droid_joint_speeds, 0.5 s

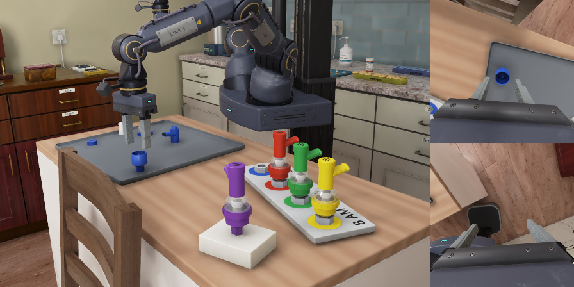R joints 11 -1 9 109 -21 72 4, 351 -294 236, 0 0 -100, 0 -100 0, 110. L joints 40 47 24 58 -37 73 20, 539 501 83, 0 0 -100, 55 -83 0, 54. Torso joints 536. Base. Camera 620 1621 421, -23 -93 -30, -97 25 -3

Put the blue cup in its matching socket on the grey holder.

[0.00, 0.00, 0.00, 0.00, 0.00, 0.00, 0.00, 0.00, 0.00, 0.02, -0.01, 0.00, 0.00, -0.02, 0.00, 0.51, 0.000, 0.000, 0.000, 0.000]
